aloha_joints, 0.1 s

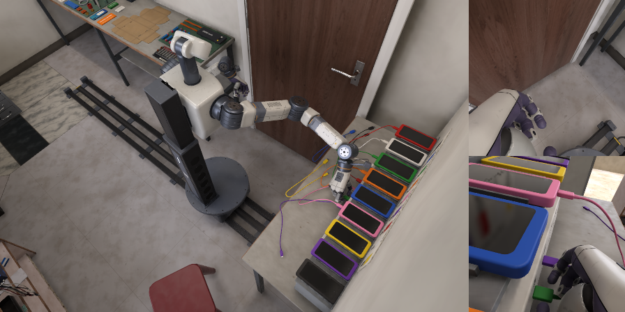R joints 69 18 94 81 -108 -61 100, 227 -771 821, -1 -47 -88, -100 0 1, 14, tips 18 26 107, 17 68 108, 6 43 74, -10 40 65, -21 40 56. L joints 15 27 -27 126 52 -97 54, 365 63 789, -51 -44 -74, -86 21 46, 14, tips 17 -26 106, 17 -67 108, 7 -43 74, -10 -40 66, -21 -39 60. Torso joints 609. Base. Camera -435 -925 2104, 31 45 -84, 72 -68 -10
[0.260, 0.471, -0.471, 2.204, 0.907, -1.686, 0.950, 0.15, 0.017, -0.026, 0.106, 0.017, -0.067, 0.108, 0.007, -0.043, 0.074, -0.010, -0.040, 0.066, -0.021, -0.039, 0.060, 1.211, 0.307, 1.642, 1.414, -1.887, -1.068, 1.745, 0.15, 0.018, 0.026, 0.107, 0.017, 0.068, 0.108, 0.006, 0.043, 0.074, -0.010, 0.040, 0.065, -0.021, 0.040, 0.056, 0.609, 0.000, 0.000, 0.000]

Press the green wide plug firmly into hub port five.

[0.260, 0.471, -0.470, 2.204, 0.908, -1.686, 0.950, 0.15, 0.017, -0.026, 0.107, 0.017, -0.067, 0.108, 0.007, -0.043, 0.075, -0.010, -0.040, 0.066, -0.021, -0.039, 0.059, 1.218, 0.273, 1.638, 1.463, -1.882, -1.066, 1.727, 0.17, 0.017, 0.025, 0.107, 0.017, 0.069, 0.108, 0.006, 0.043, 0.074, -0.011, 0.040, 0.068, -0.021, 0.040, 0.057, 0.609, 0.000, 0.000, 0.000]
